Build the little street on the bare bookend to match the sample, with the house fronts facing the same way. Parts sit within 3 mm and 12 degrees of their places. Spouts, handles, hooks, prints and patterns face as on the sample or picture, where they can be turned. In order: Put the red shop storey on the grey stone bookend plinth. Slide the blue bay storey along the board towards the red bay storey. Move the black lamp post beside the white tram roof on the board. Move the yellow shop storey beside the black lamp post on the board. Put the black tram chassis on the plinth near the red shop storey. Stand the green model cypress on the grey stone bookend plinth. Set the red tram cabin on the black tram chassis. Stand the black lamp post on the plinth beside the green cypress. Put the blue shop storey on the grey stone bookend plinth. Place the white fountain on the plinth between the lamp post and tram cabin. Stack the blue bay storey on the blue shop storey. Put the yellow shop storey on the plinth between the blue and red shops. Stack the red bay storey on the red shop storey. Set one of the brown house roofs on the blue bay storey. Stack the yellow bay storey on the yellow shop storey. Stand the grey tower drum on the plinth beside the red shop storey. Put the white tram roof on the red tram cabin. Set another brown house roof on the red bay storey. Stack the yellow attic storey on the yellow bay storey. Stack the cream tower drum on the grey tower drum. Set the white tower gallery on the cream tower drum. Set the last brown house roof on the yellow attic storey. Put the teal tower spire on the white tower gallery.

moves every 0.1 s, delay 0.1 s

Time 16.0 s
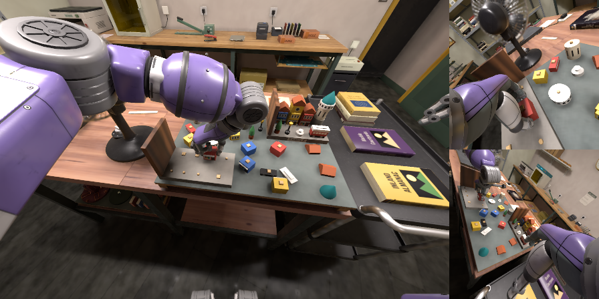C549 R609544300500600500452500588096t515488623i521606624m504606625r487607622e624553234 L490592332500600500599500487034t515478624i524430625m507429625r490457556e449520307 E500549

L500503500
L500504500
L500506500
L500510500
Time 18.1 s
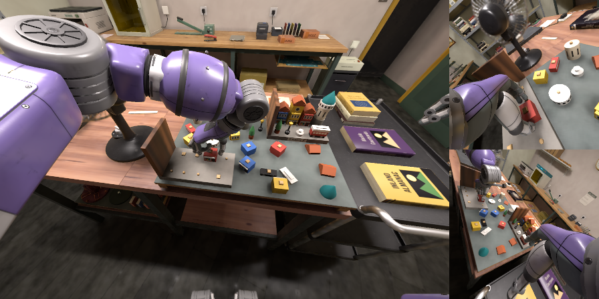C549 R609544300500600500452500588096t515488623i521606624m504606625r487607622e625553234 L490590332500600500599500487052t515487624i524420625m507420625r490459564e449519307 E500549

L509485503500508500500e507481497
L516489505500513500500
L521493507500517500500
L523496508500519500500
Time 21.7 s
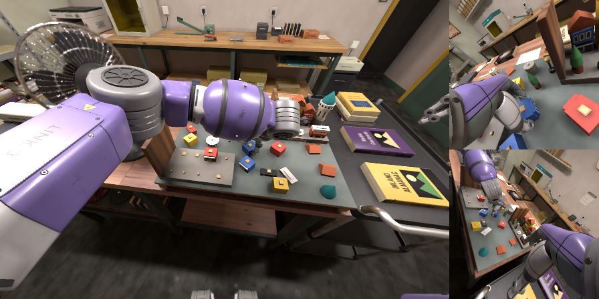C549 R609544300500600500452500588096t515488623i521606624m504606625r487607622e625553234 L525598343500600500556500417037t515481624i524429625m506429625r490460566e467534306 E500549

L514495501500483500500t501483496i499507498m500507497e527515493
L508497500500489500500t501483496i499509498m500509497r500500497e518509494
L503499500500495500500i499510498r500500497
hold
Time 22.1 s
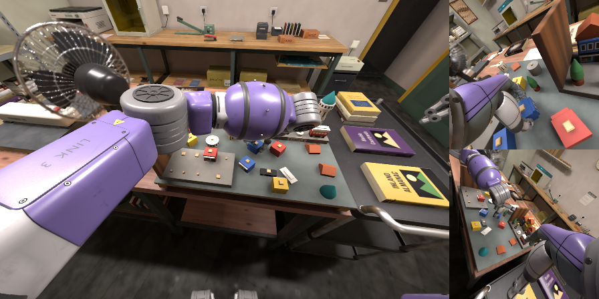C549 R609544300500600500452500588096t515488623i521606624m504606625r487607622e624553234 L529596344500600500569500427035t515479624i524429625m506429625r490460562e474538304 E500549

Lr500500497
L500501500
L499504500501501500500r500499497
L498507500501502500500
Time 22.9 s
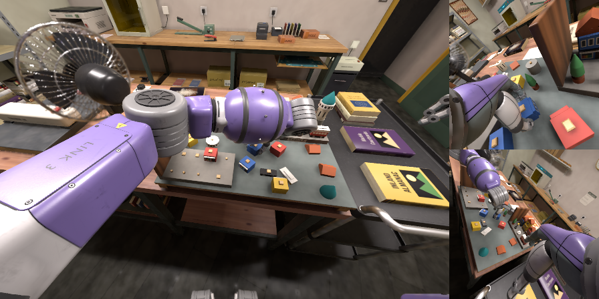C549 R609544300500600500452500588096t515488623i521606624m504606625r487607622e624553234 L529599344500600500568500427035t515479624i524429625m506429625r490458557e474540304 E500549

hold
L500501500t500491499i500504499m500504499
Lt499500500i499500500m499500500
Lt500501500i500499500m500499500
L500502500t500501500i500498500m500498500
Lt500502500i500498500m500498500
Lt500502500i500497500m500497500
Lt500506500i500494500m500494500r500501504
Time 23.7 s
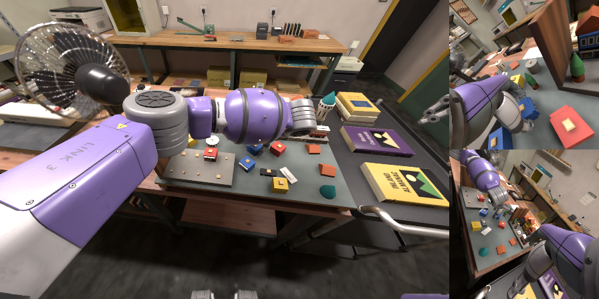C549 R609544300500600500452500588096t515488623i521606624m504606625r487607622e624553234 L528600344500600500568500427040t515482624i524427625m506427625r490458556e474540304 E500549

Lt500504500i500494500m500494500r500501505
Lr500501505
Lr500501505
L500499500r500501504
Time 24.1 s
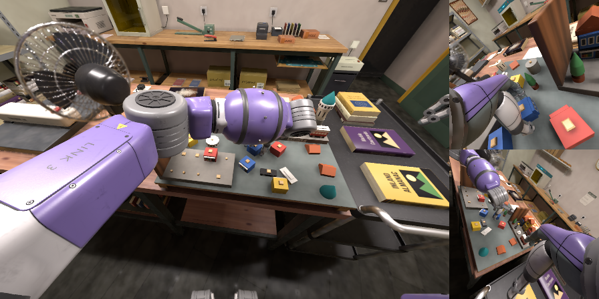C549 R609544300500600500452500588096t515488623i521606624m504606625r487607622e624553234 L528600344500600500568500427051t515486624i524420625m506420625r490459562e474540304 E500549

Lr500500503
L500499500
Lr500500501
L500499500
L500498500
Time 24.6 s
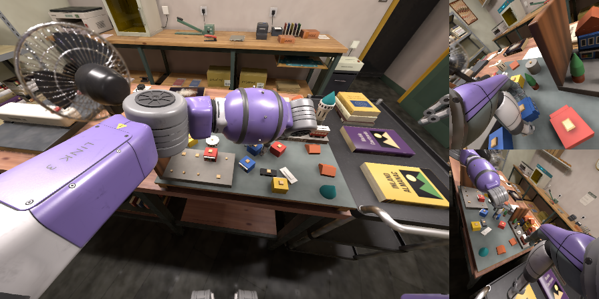C549 R609544300500600500452500588096t515488623i521606624m504606625r487607622e624553234 L528599344500600500568500427051t515486624i524420625m506420625r490460566e474540304 E500549

L500496500
L500494500
L500488500t500494500i500505500m500506500
L500480500i500507500m500507500
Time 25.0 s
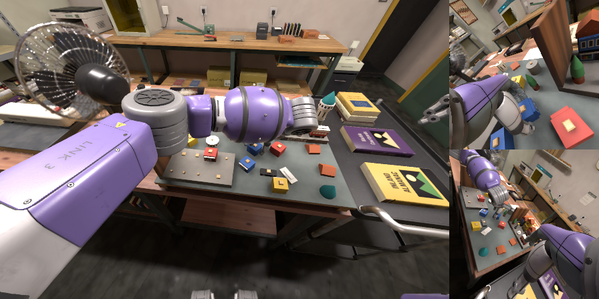C549 R609544300500600500452500588096t515488623i521606624m504606625r487607622e624553234 L529598344500600500568500427051t515486624i524420625m506420625r490460566e474539304 E500549

L501472503500502500500i500502500m500502500
L502467507501505499500t500499500i500501500m500501500
L504467513501510499500t500497500i500505500m500504500
L506474518502514499500t500496500i500505500e494481503
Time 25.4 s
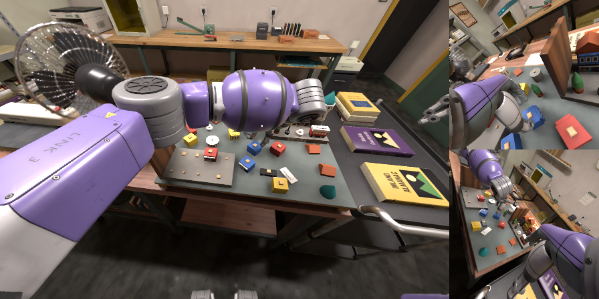C549 R609544300500600500452500588096t515488623i521606624m504606625r487607622e624553234 L529587345501600501566500424041t515481624i524425625m506425625r490460566e473534305 E500549

L508481522502517498500t500496500i500504500m500504500e493484502
L508488524502518498500t500496499m500502499
L508494524502518498500t501489498i500505499m500505498r500500497
L508501523502518498500t501500500i500501500m500501500r500500501
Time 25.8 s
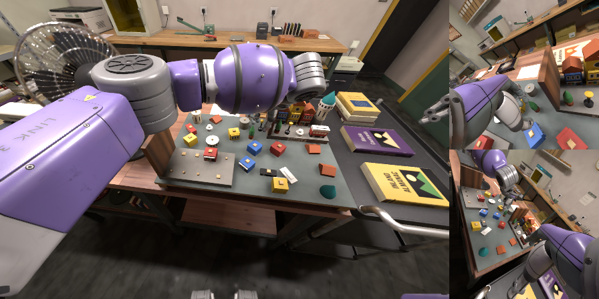C549 R609544300500600500452500588096t515488623i521606624m504606625r487607622e624553234 L532579355504600503544501410030t515476624i524430625m506431625r490460566e470528306 E500549

L508504523502518497500t500496500i500503500m500502500r500500499
L508507524502518497500t499505501i500498500m500497501r500500502
L507509524502519497500i500498500m500498501r500500501
L508509523501518497500r500500501
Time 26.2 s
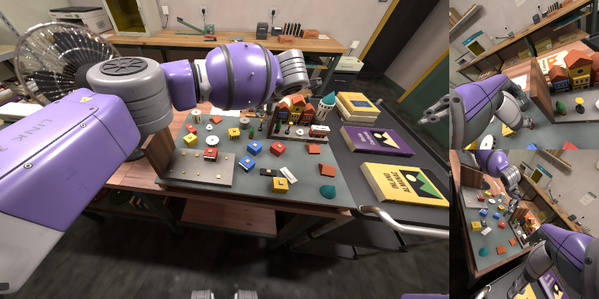C549 R609544300500600500452500588096t515488623i521606624m504606625r487607622e624553234 L536580364508600504520502402027t515474624i524432625m506431625r490460566e467530306 E500549

L507509521501516497500
L506509516501512497500
L504507510501508498500
hold
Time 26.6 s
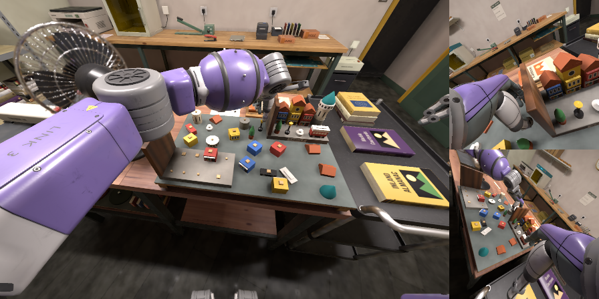C549 R609544300500600500452500588096t515488623i521606624m504606625r487607622e624553234 L538583372512599503501503400031t515476624i524431625m506430625r490460566e467533306 E500549

L501501501
hold
hold
L500505500
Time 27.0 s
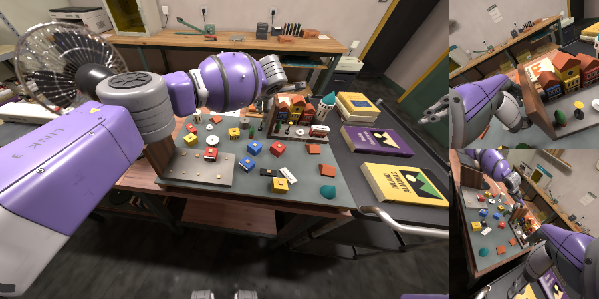C549 R609544300500600500452500588096t515488623i521606624m504606625r487607622e624553234 L539584373512599503498503400031t515476624i524431625m506430625r490460566e468534306 E500549

L500510500
L500518500e501506500
L500524500
L500527500
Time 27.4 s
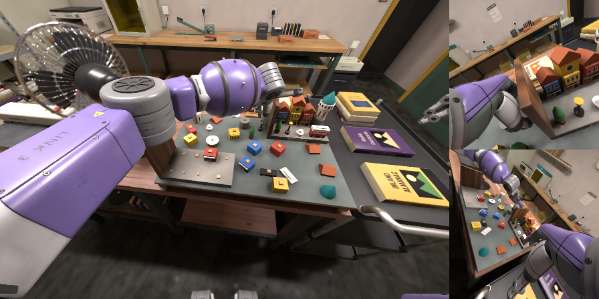C549 R609544300500600500452500588096t515488623i521606624m504606625r487607622e624553234 L539589373512599503498503400031t515476624i524431625m506430625r490460566e468535306 E500549

L500525500
L500520500
L499514500t500498500i500502500m500503500
L500508500t500495500i500504500m500505500
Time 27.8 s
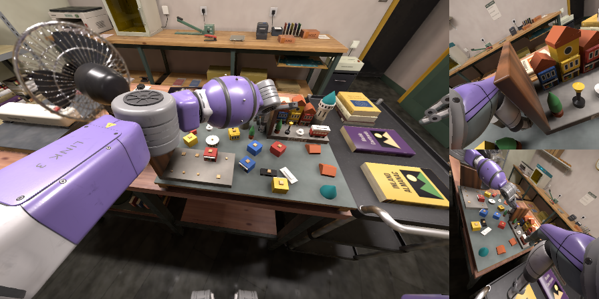C549 R609544300500600500452500588096t515488623i521606624m504606625r487607622e625553234 L539599373512599503498503400030t515476624i524431625m506431626r490460566e469541305 E500549

L500505500i500504500m500505500
L500502500t500496500i500504500m500505500
Lt500497500i500504500m500505500
Lt500497500i500504500m500505500
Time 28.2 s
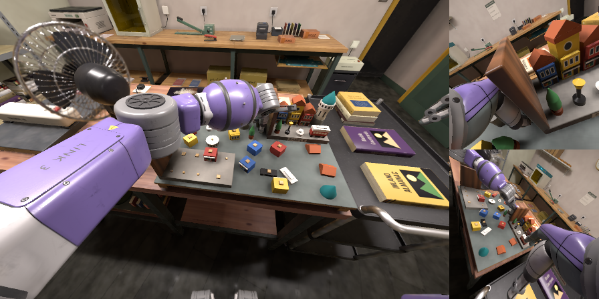C549 R609544300500600500452500588096t515488623i521606624m504606625r487607622e625553234 L539600373513599503498504400019t515471624i524436625m506437625r490460566e469542305 E500549

Lt500497500i500504500m500505500
Lt500497500i500504500m500505500
Lt500496500i500505500m500505500
Lt500501500i500505500m500501500
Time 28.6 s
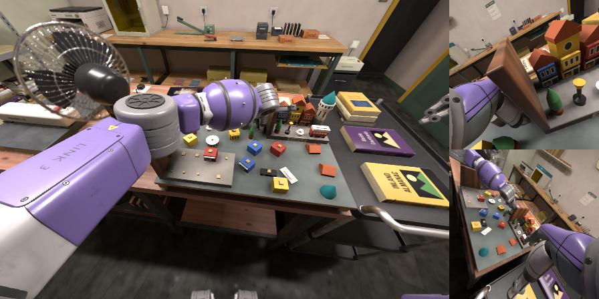C549 R609544300500600500452500588096t515488623i521606624m504606625r487607622e625553234 L539600373512599503498504400013t515469624i524440625m506441626r490460566e469542305 E500549

Lt500496499i500501499m500502499
L500497499t501491498i499502499m500504498r500500497
L500492500t501489497
L500483501i499504499m500505498r500500497
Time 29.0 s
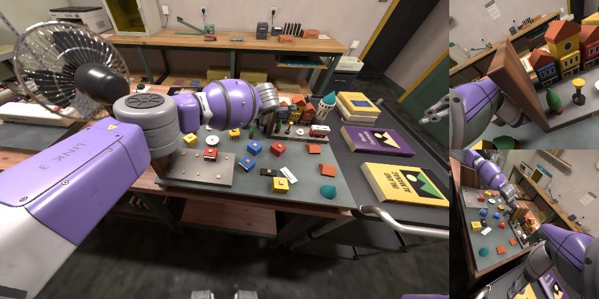C549 R609544300500600500452500588096t515488623i521606624m504606625r487607622e625553234 L539599372512599503498503400011t515468624i524441626m506442626r490460564e469541305 E500549

L500476500i499505498r500500497
L500469500r500500497
L500464500r500500497
L500460500
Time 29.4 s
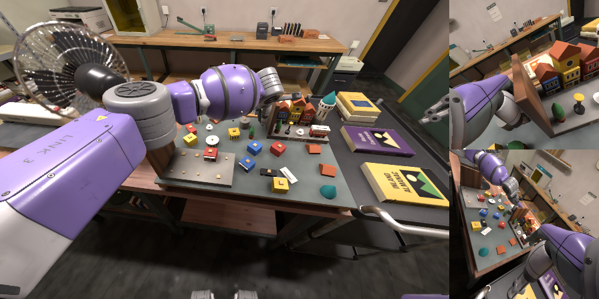C549 R609544300500600500452500588096t515488623i521606624m504606625r487607622e625553234 L539587373513599503498504400011t515468624i524441625m507442626r490460560e468535306 E500549

L500457500r500499497
L500457500
L500458499500501500500
L503461495499503500500r500499498e500477499
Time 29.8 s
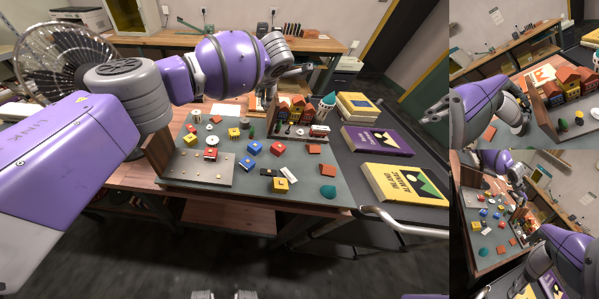C549 R609544300500600500452500588096t515488623i521606624m504606625r487607622e625553234 L539569372513599503498504400011t515468624i524441625m507442626r490459557e467527306 E500549

L507467490499506500500
L513477480500511500500
L519487470500516500500e492489500
L522497464500519500500e491490500
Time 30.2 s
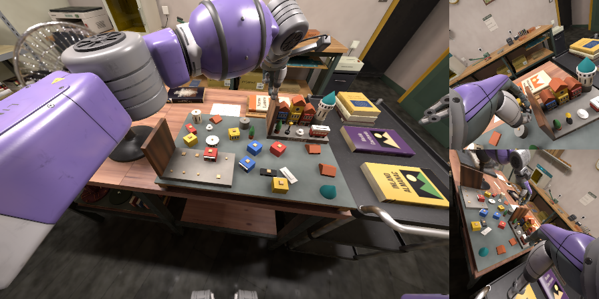C549 R609544300500600500452500588096t515488623i521606624m504606625r487607622e624553234 L542560367513599501486503401011t515468624i524441625m507442626r490458556e466522306 E500549

L524505462500520500500e495497501
L524518461500520500500e496509502
L524526462500520500500e498515502
L523532462499520500500e501518501
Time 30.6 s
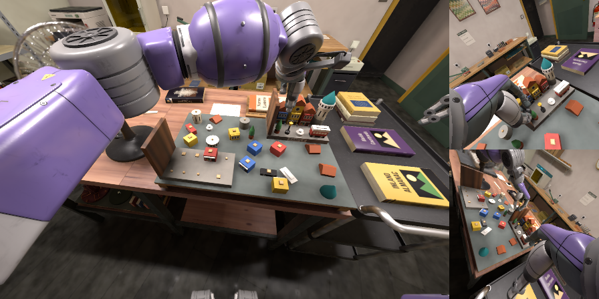C549 R609544300500600500452500588096t515488623i521606624m504606625r487607622e624553234 L553565349512599498456504410011t515468624i524441625m507442626r490458556e464522306 E500549

L524537462499520500500
L523539463500519500500
L522541465500518500500
L516539474499514499500
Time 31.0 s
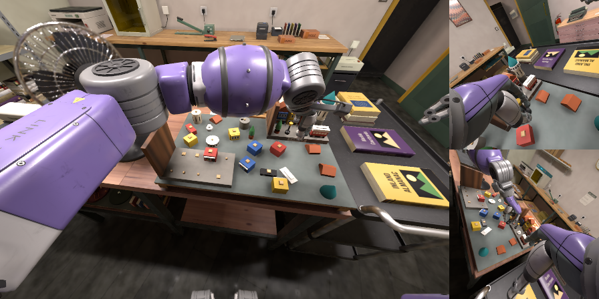C549 R609544300500600500452500588096t515488623i521606624m504606625r487607622e624553234 L562579335511599495436503423011t515468624i524441625m507442626r490458556e465529306 E500549

L510537484499509499500
L504533493
L502528497
L500519500
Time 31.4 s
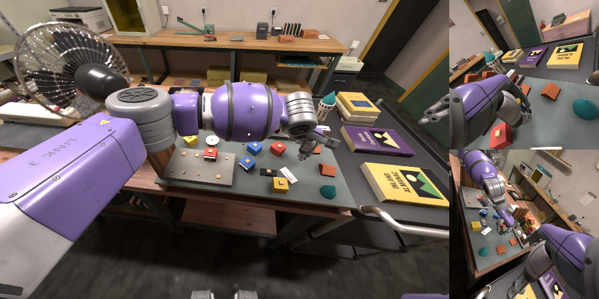C549 R609544300500600500452500588096t515488623i521606624m504606625r487607622e625553234 L566593329511599493428503431011t515468624i524441625m507442626r490458556e468539305 E500549

L500513500e500514497
L500505501e500510498
L500502500
hold
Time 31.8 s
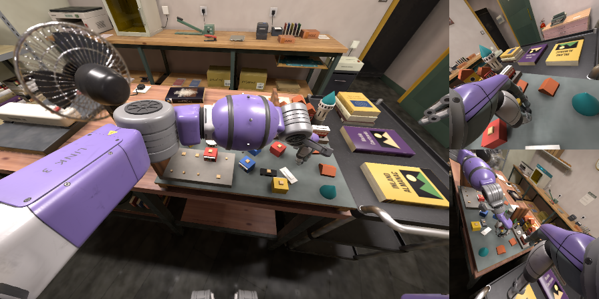C549 R609544300500600500452500588096t515488623i521606624m504606625r487607622e624553234 L566598329511599493428503431011t515468624i524441625m507442626r490458556e468545304 E500549

hold
L500503500502500501500
L500507500503500501500
L500507500502500501500
L500505500e501508498
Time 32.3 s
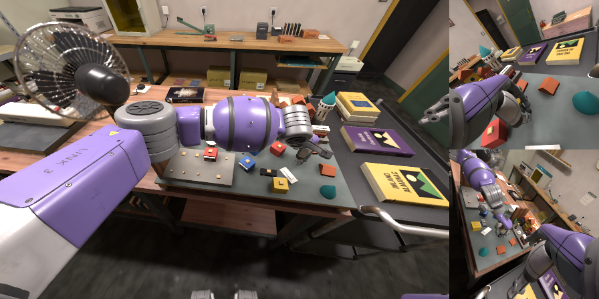C549 R609544300500600500452500588096t515488623i521606624m504606625r487607622e624553234 L566600329510599495428504431011t515468624i524441625m507442626r490458556e468546304 E500549

L500503500
hold
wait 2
Ri501500500r500492501
Ri502500500m501500500r500462496
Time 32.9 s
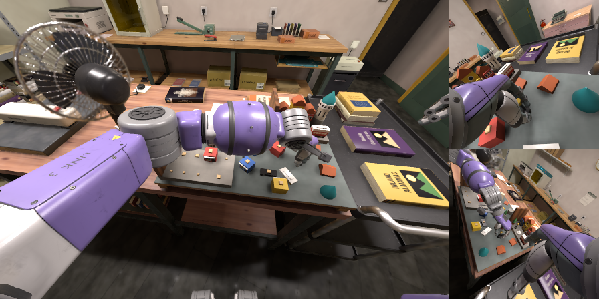C549 R609544300500600500452500588096t515488623i521606624m504606625r487607622e624553234 L566600329510599496428504431011t515468624i524441625m507443625r490458556e468547304 E500549

Ri502500500m502500500r502438471
Rm502500500r502448450
Rr503475455
Rr501496475
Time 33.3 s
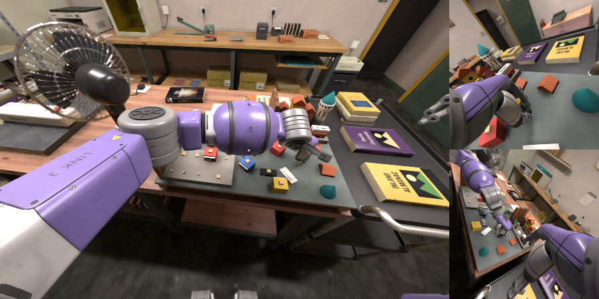C549 R609544300500600500452500588096t515488623i523606624m506606625r489544593e624553234 L566600329510599496428504431011t515468624i524441625m507443625r490458556e468547304 E500549

hold
Rr500501496
hold
R499501502500499500500
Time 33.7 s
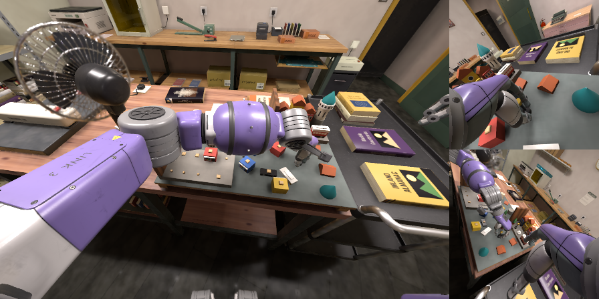C549 R609544300500600500452500588096t515488623i523606624m506606625r490540567e624553234 L566600329510599496428504431011t515468624i524441625m507443625r490458556e468547304 E500549

R497502504500498501500
R495503507500497503500e499503506
R492505510500496504500e498504509
R490506513500494504500e497505512
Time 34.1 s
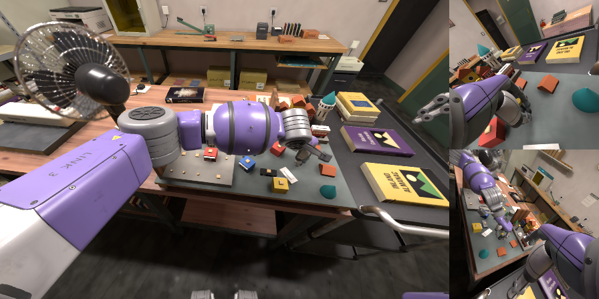C549 R607545303497600500448498585096t515488623i523606624m506606625r490540566e624553236 L566600329510599496428504431011t515468624i524441625m507443625r490458556e468547304 E500549

R487506516501492504500e496505515 Lt501491498i500503499m499505498r500499500
R484507519501491505500e496505517
R480507521501490506500e495505520
R477506523501489506500e494504523
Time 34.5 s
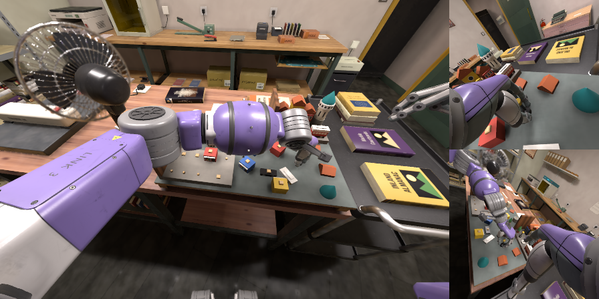C549 R601548309491600500440495580096t515488623i523606624m506606625r490540566e623555241 L566600329510599496428504431011t515467624i524441625m506443625r490457556e468547304 E500549

R475505524501488505500e493503525
R472505526501487505500e492502527
R469503526501487504500e492498528
R466501527502487503500e492495529
